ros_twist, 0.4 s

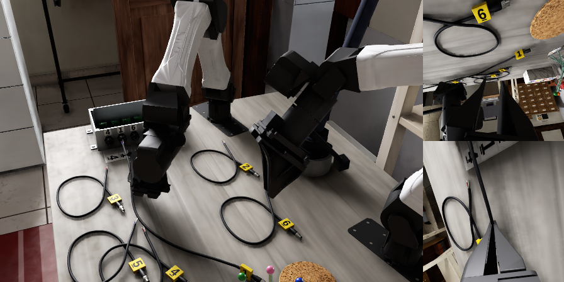R 393 -158 22, 34 -38 -86, -87 23 -44, 3. L 230 119 111, 66 -9 -75, 42 87 26, 26. Camera 649 547 603, -46 -69 -55, -84 55 1

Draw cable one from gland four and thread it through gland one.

right_twist: {linear: {x: -0.003, y: -0.012, z: -0.008}, angular: {x: 0.05, y: 0.07, z: -0.05}}
right_gripper: {position: 0.000}
left_twist: {linear: {x: 0.000, y: 0.000, z: 0.000}, angular: {x: 0.00, y: 0.00, z: 0.00}}
left_gripper: {position: 0.026}
